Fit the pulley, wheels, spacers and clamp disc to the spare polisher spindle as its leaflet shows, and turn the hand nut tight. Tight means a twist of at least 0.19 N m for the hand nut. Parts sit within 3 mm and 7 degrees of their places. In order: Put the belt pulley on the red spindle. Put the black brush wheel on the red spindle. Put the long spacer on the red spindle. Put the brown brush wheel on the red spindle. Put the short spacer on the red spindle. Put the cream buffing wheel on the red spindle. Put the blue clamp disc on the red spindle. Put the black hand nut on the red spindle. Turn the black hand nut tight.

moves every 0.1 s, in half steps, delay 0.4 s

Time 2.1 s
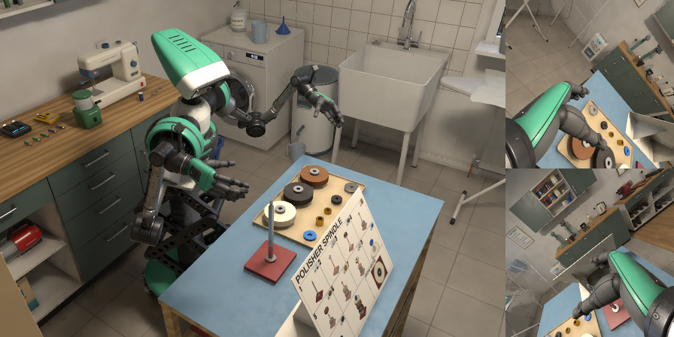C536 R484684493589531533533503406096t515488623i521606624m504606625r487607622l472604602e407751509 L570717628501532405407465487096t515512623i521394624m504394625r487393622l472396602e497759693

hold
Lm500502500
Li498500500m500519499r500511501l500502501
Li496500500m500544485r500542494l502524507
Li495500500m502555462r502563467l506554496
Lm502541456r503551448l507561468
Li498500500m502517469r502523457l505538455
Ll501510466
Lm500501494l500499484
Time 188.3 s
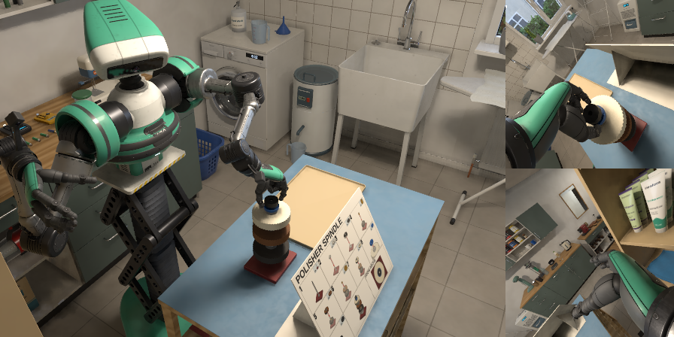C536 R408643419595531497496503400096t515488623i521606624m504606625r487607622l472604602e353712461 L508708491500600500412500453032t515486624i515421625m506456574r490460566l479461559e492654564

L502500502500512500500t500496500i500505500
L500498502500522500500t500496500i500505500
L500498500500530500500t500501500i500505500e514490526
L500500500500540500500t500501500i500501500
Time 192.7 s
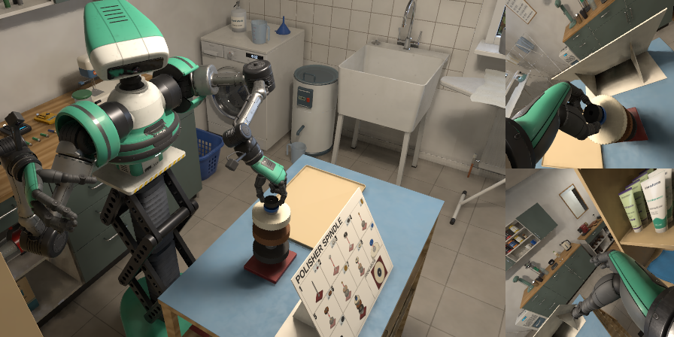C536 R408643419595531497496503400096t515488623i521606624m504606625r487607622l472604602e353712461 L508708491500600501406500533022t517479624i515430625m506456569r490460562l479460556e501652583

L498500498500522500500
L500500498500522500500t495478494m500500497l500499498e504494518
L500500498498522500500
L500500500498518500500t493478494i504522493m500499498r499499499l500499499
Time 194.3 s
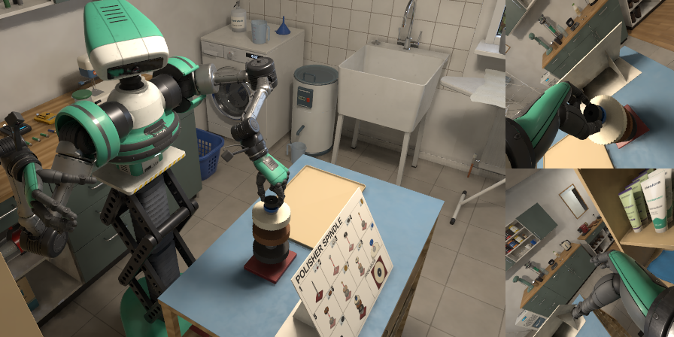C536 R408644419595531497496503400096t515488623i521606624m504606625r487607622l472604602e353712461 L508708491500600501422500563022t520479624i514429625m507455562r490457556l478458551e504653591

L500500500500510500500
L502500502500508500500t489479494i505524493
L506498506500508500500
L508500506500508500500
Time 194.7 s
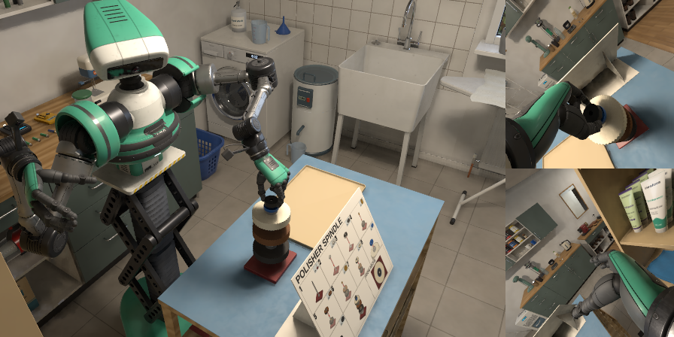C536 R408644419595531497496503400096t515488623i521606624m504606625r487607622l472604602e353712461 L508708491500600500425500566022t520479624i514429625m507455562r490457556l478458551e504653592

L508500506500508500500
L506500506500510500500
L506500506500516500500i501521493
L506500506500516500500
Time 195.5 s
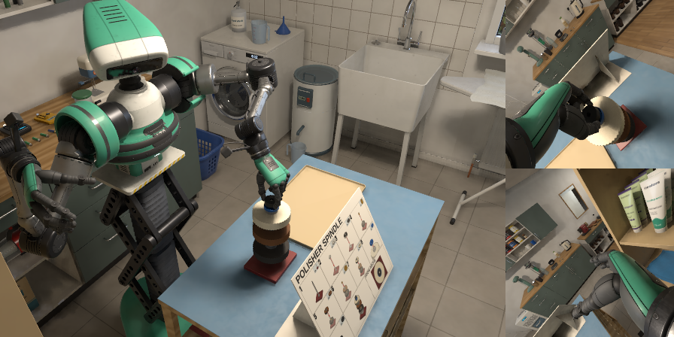C536 R408644418595531497496503400096t515488623i521606624m504606625r487607622l472604602e353712461 L507708490499600500435500576021t516478624i516431625m507455562r490457556l478458551e504655594

L510500504500508498500
L510500502t492477494
L510500502500504500500
hold
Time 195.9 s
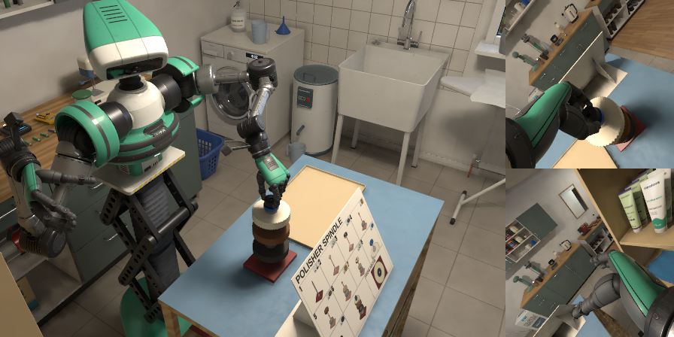C536 R407644419595531497496503400096t515488623i521606624m504606625r487607622l472604602e353712461 L507708490499600500439500579021t516480624i516432625m507455562r490457556l478458551e505655595

hold
L502500500500500500500
hold
hold
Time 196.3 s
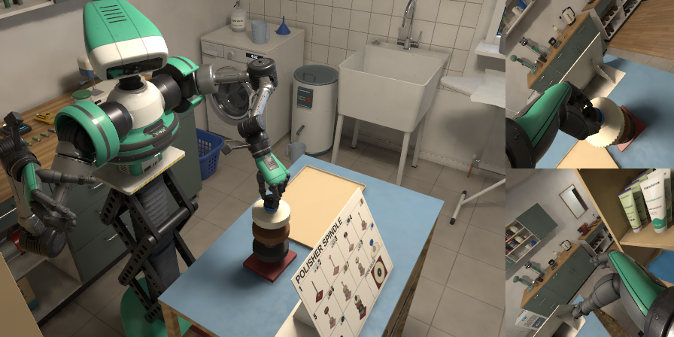C536 R407644419595531497496503400096t515488623i521606624m504606625r487607622l472604602e353712461 L507708490499600500441500581021t516480624i516432625m507455562r490457556l478458551e505655596

Li502516495
L512500504
Lt497479495i501514496
Lt499491498i500506498
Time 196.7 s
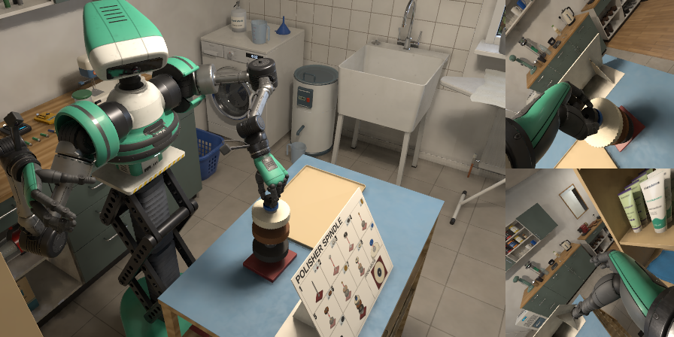C536 R407644419595531497496503400096t515488623i521606624m504606625r487607622l472604602e353712461 L506708490499600500441499581020t512479624i517435624m507455562r490457556l478458551e505655595

Lt500501500i499500500
Li500499500
Lt499501500i500498500
Lt498500500i500498500
Lt497502499i500496500
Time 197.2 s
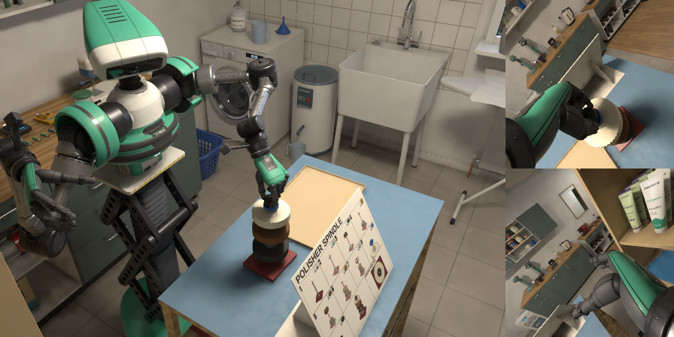C536 R407644419595531497496503400096t515488623i521606624m504606625r487607622l472604602e353712461 L506708490499600500441499581021t513480624i517435624m507455562r490457556l478458551e505655596

Lt499507500i499487501m500501505r500502504l500501501
Lt500509499i499484501m500501506r500501503l501502505
Li498488501m500499507r500502507l500501504
Lt502502500i499495500m500500506r500500504l500501503
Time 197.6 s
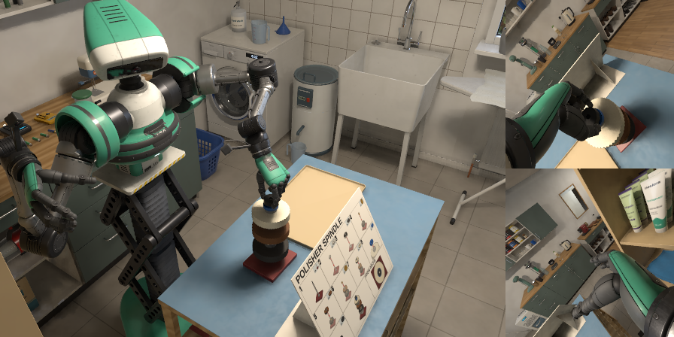C536 R408644419595531497496503400096t515488623i521606624m504606625r487607622l472604602e353712461 L507708490499600500441500581026t514484625i517432624m507455562r490457556l478458551e505655596

Lm500500505r500500504l500500502
Lt501498501m500501504r500500502
L502488500r500500502l500500502
L504472502t500499500r500500502
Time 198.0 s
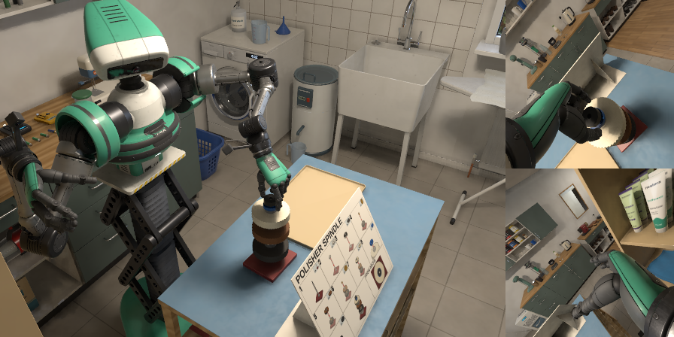C536 R408644419595531497496503400096t515488623i521606624m504606625r487607622l472604602e353712461 L507708491499600500441500581041t514492624i516417626m507456568r490459560l479460555e505655596

L504448504r500500502l500500502
L504432510r500501501l501500501
L502436522494494504500l501500501
L501458534488484508500
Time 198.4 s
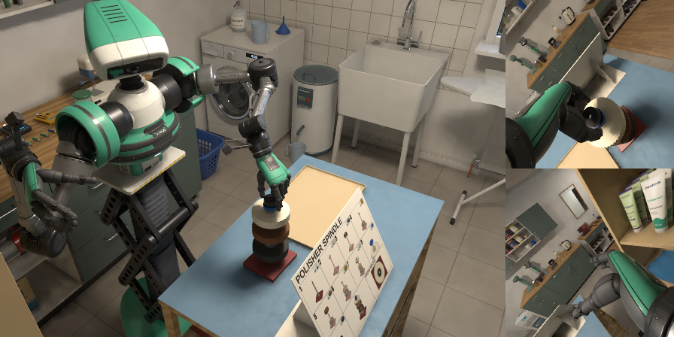C536 R408644419595531497496503400096t515488623i521606624m504606625r487607622l472604602e353712461 L507707490499600500441500581040t515491625i515416625m507456574r490459564l478460557e505655596

L503480546482474512500l500501501e503498560
L505490554480472514500e501502568
L505494558478472516500
L503494558478472516500
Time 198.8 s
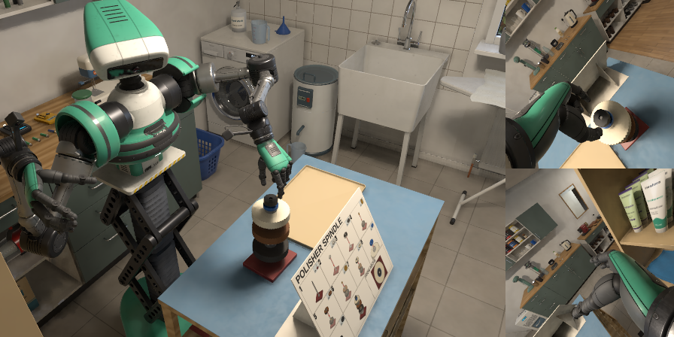C536 R408644419595531497496503400096t515488623i521606624m504606625r487607622l472604602e353712461 L508696493498600498439501579040t515491624i515416625m507457574r490460566l479460559e505651601

L503496558480472514500
L503498558480472514500
L503496556480472514500
L503494556480472516500
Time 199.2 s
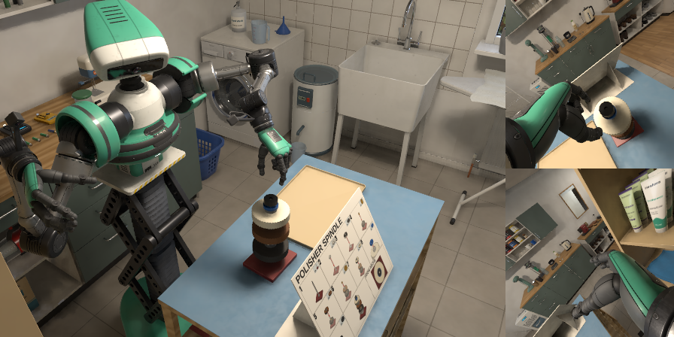C536 R408644419595531497496503400096t515488623i521606624m504606625r487607622l472604602e353712460 L509693502491598484426504567040t515491624i515416625m507457574r490460566l478461560e505652612

L503496558480472516500
L503498558478472514500
L501496556478474514500
L501496556480474514500
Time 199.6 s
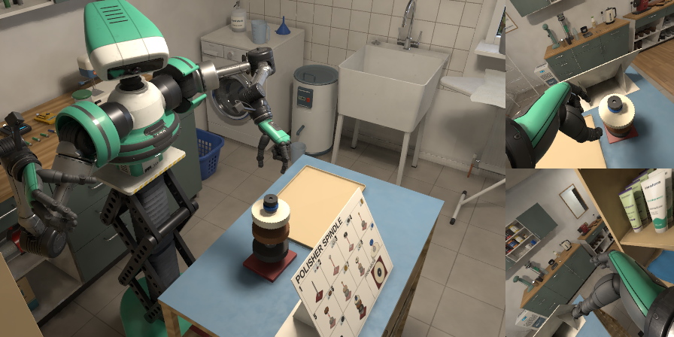C536 R408643419595531497496503400096t515488623i521606624m504606625r487607622l472604602e353712460 L509692514487593466413505549040t515491624i515416625m507457574r490460566l478461560e502657630

L501498540486480510500
L502500518
L500500502
hold
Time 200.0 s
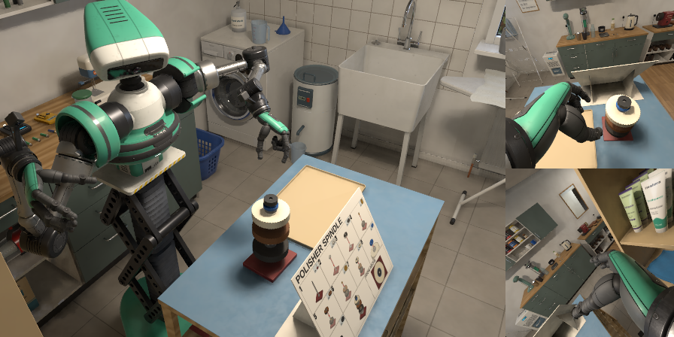C536 R408643419595531497496503400096t515488623i521606624m504606625r487607622l472604602e353712460 L510691525486585449405502531040t515491624i515416625m507457574r490460566l478461560e496661644

hold
hold
hold
hold
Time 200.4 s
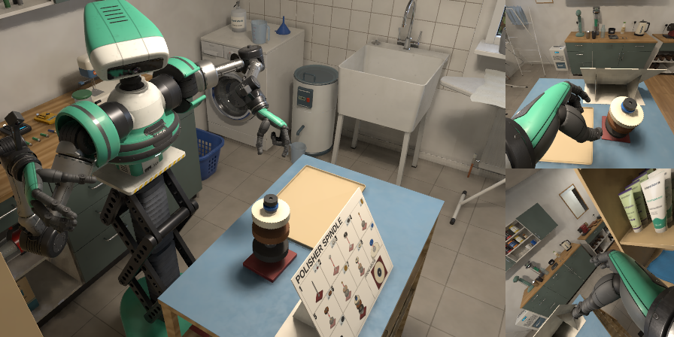C536 R408643419595531497496503400096t515488623i521606624m504606625r487607622l472604602e353712460 L510691528487582444403501524040t515491624i515416625m507457574r490460566l478461560e494662647

hold
hold
hold
hold
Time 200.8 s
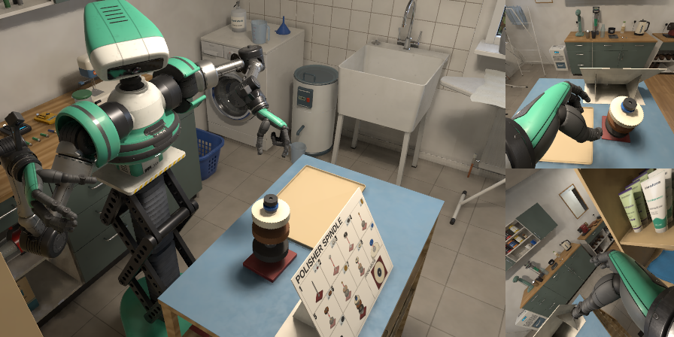C536 R408643419595531497496503400096t515488623i521606624m504606625r487607622l472604602e353712460 L510691528487582445403501524040t515491624i515416625m507457574r490460566l478461560e494662647

hold
hold
hold
hold
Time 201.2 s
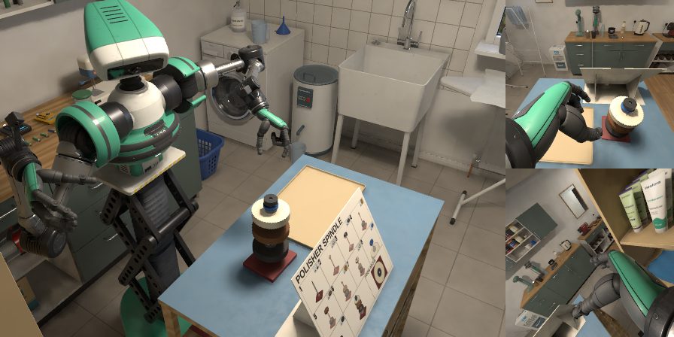C536 R408644419595531497496503400096t515488623i521606624m504606625r487607622l472604602e353712460 L510691528487582445403501524040t515491624i515416625m507457574r490460566l478461560e494662647

hold
hold
hold
hold
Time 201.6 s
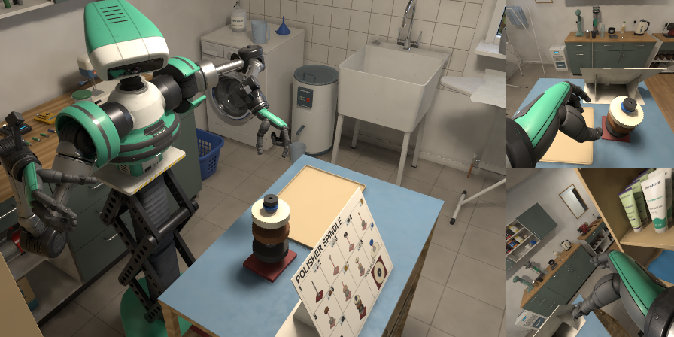C536 R408643419595531497496503400096t515488623i521606624m504606625r487607622l472604602e353712460 L510691528487582445403501524040t515491624i515416625m507457574r490460566l478461560e494662647

done
